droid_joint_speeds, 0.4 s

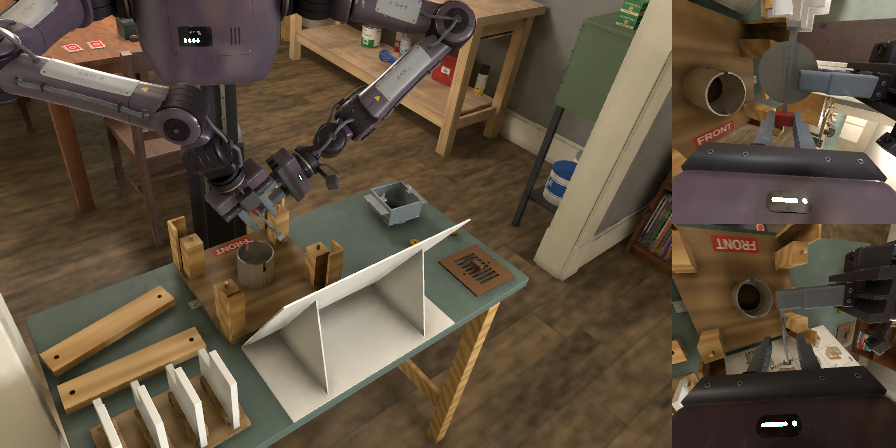R joints 83 27 -98 100 -57 10 -37, 406 52 219, -18 46 -87, -30 82 49, 35. L joints 72 70 -124 129 5 -1 -41, 345 49 204, 30 -81 -49, 17 -47 87, 25. Torso joints 855. Base. Camera 1190 -80 846, -73 27 -62, 28 96 8

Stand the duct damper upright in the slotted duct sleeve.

[0.00, -0.01, 0.00, -0.01, 0.00, 0.00, 0.00, 1.00, 0.00, 0.00, 0.00, 0.00, 0.00, 0.00, 0.00, 0.86, 0.000, 0.000, 0.000, 0.000]
